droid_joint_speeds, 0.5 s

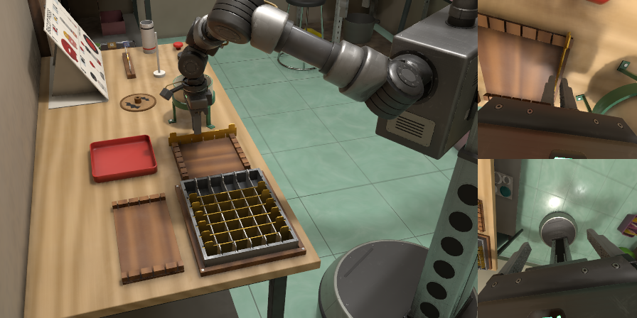R joints 161 8 -124 113 -39 57 -160, 380 -72 333, 0 0 -100, 0 -100 0, 110. L joints -58 147 30 90 -48 26 21, 569 395 53, 0 0 -100, 86 -52 0, 11. Torso joints 599. Camera -356 1222 826, 55 -60 -58, -73 -68 0

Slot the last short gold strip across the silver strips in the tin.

[0.00, 0.00, 0.00, 0.00, 0.00, 0.00, 0.00, 0.00, -0.09, 0.00, 0.00, -0.02, 0.06, -0.05, 0.01, 0.90, 0.000]
